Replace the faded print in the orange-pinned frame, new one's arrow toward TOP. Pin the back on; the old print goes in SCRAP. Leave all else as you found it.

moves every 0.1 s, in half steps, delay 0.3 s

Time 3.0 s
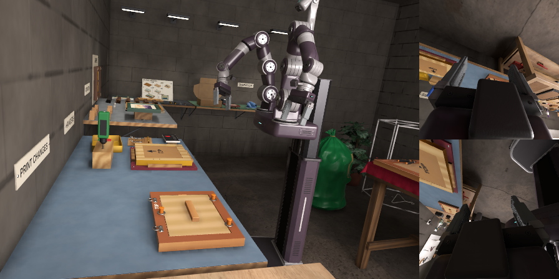C513 R523544662504589454570531565094e569447702 L591541553477596487551501414094e600443615

hold
hold
L502496500
hold
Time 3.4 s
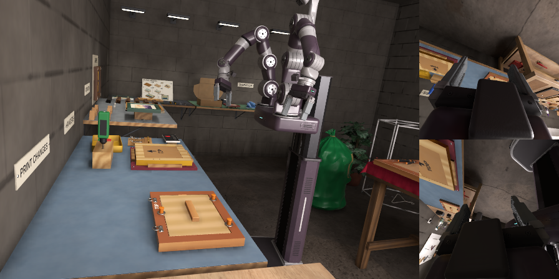C513 R523541662504589454570531565094e568442702 L591538553477596487551501414094e600438613

R500498502
B501503501
L500498502 B503509501
B504516502
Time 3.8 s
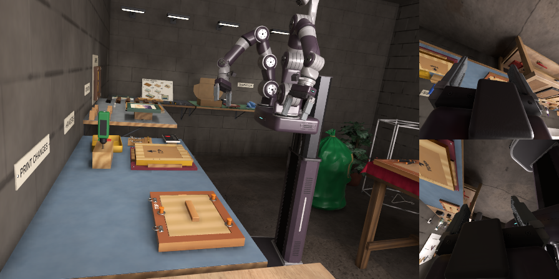C513 R523541662504589454570531565094e568442702 L592538553477596487551501414094e600438613

B506523503
B508529505
B510534506
B511540506
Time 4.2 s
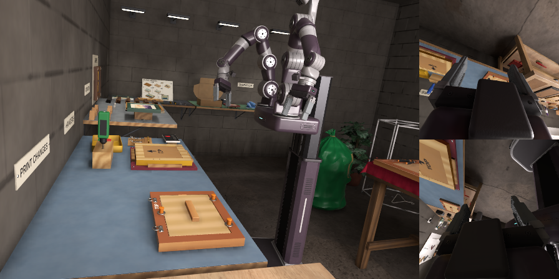C513 R522541658504588453569531565094e567442698 L591537549477596487552501414094e600438610

B513545507
B514550508
B515555509
B516559509
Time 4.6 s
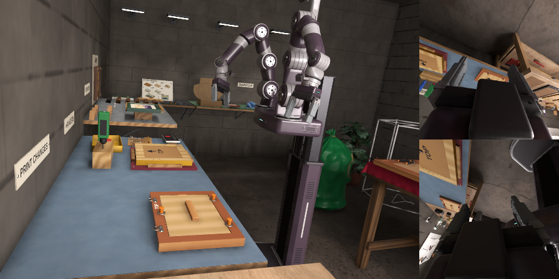C513 R519541640505589454568531566094e564442683 L590538532477596487553501415094e598438595

B517563510
B518566510
B519567510
B520569511
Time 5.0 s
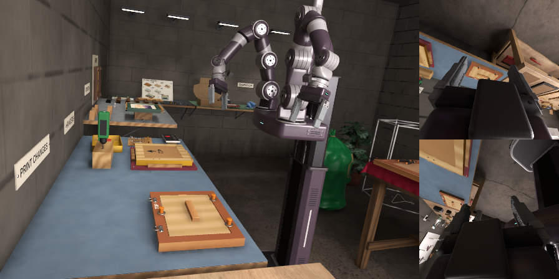C513 R515541613506589454566531568094e559442658 L589538507477596486555501417094e595438571

B519570511
B519571511
B520572511
B520571511
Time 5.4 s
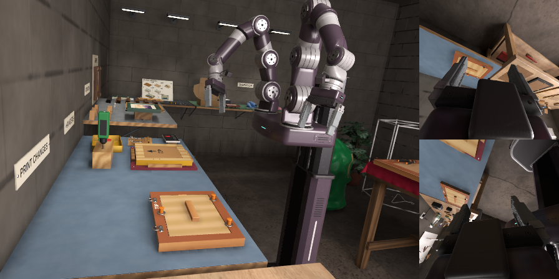C513 R511541580508589454564531570094e554442627 L588538476478596485558501419094e592438541

B519569511
B518567511
B518565510
B517561510
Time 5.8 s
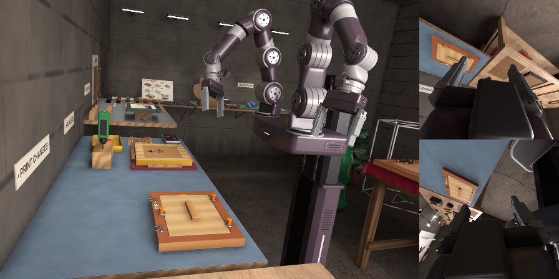C513 R508541545509589455562531572094e549442593 L589538444478596485561501421094e591438509

B516558509
B515553508
B514549508
B512544507
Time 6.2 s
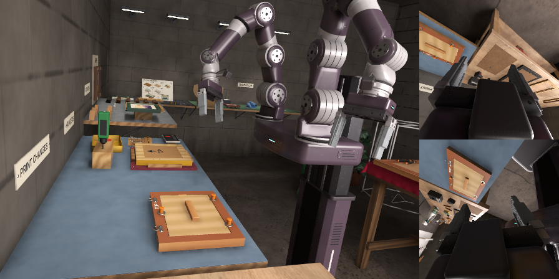C513 R506541514511589455560531574094e546442563 L590538415479596484563501423094e590438480

B510538506
B509532505
B508527504
R501498504 B506520503
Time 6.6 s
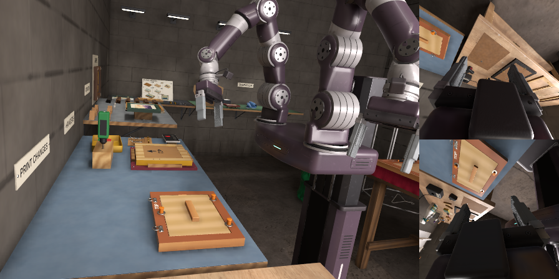C513 R506541490512589455558530576094e544442539 L591538394479596484565501424094e590438458

B504514502
B502507501
hold
hold
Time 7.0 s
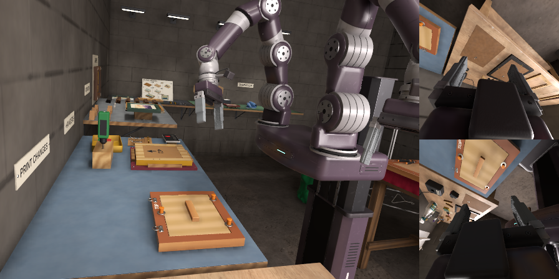C513 R505541479512589455557530576094e543442527 L592538383479596484566501425094e590438446

hold
hold
hold
hold
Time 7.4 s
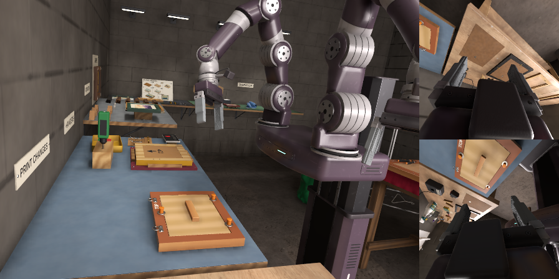C513 R506541478512589455557531576094e543442525 L593538383479596483566501425094e590438444

hold
hold
R494514494496488507500 L485512508505514497500
R488526486494476513500 L470528509508530494500
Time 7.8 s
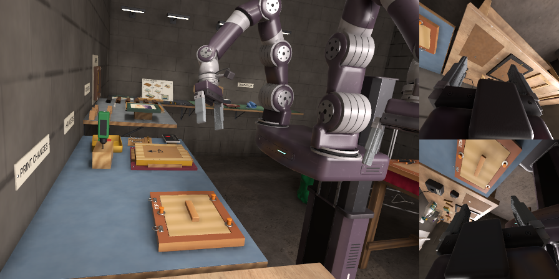C513 R506541478512589455557531576094e543442525 L593538382479596483566501425094e590438444

R481524481493470515500 L464530507506536494500
R476516482491468516500 L469522505504536493500
R477510486490468518500 L473518506501536492500
R480508491490468518500 L474516508501538492500
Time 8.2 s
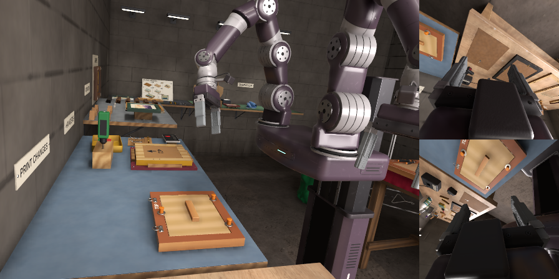C513 R503545475512588454543537582094e538444522 L587542383480598491552502414094e591439438

R478506491491468516500 L475514507499538491500
R478508489491468516495 L475514505499536491500
R478510489491468516500 L475512505499536491500
R478510489490468518492 L475512505499536491500
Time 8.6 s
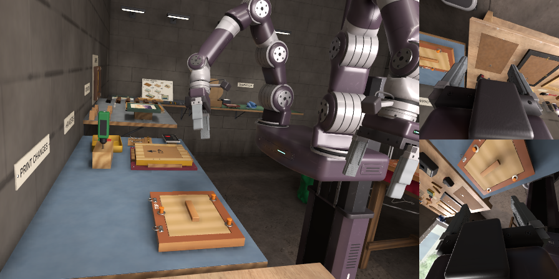C513 R499547473513586452520546587094e534446521 L582546384485599496529501404094e591439435

R480508489490470518500 L477512505497536491500
R480508489491470516496 L479512506497536491500
R480510491491468516500 L477512505497536491500
R482512492491468516496 L477512505497536491500
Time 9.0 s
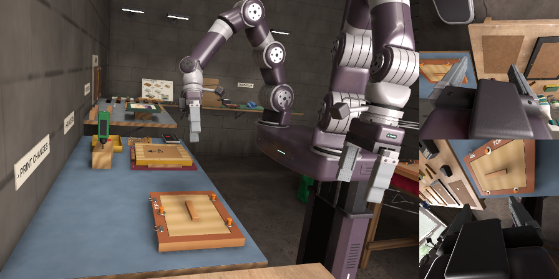C513 R494549470515585449493552585086e529450519 L577549385492600498502499400094e589440432

R482512490491468516500 L477510505497536491500
R482512490490470518495 L477510505496536492500
R482512490490468518500 L477510505496536492500
R482512490490468518496 L479510506496536492496
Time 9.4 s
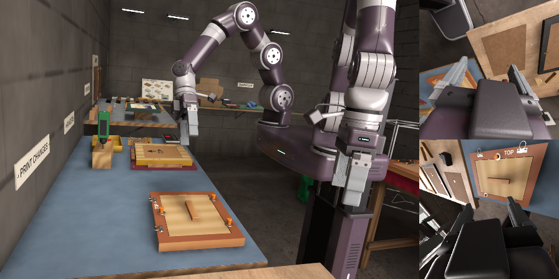C513 R490552467517583447466555576078e524453517 L571552385499600497475497403094e586440429

R484514491491470516500 L479508506494536492500
R484516491491470516495 L479508506494536492500
R484516491493468517500 L477510507496536494500
R484516491492468518495 L477510507496538494497
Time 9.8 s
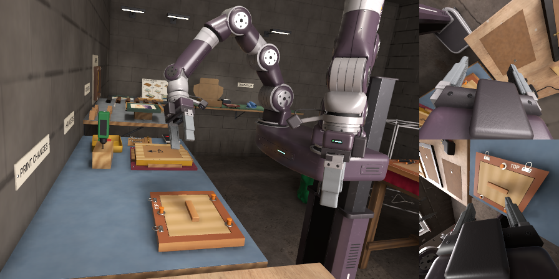C513 R485555464520582446442554561069e519458515 L566555386505600494449497414090e582441427

R487518489490470518500 L479508506494538494500
R489520490491470516495 L479508506494536494500
R488520492491468516500 L479508508496536494500
R486520491490468518495 L475508507495538496496
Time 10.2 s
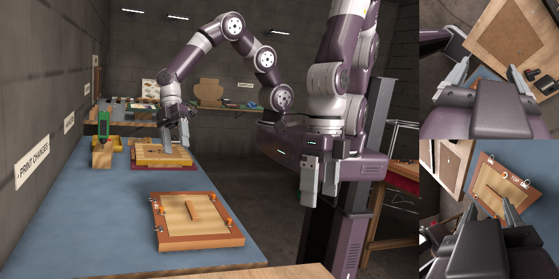C513 R481559462522581446423549542059e514463513 L561557387508599488427497432087e579442426

R487522489490468518500 L476508509495538496500
R489524490491468516496 L478508510495536496500
R489524490491470516500 L476508509494536498500
R489524488490470518496 L476508509496538499496
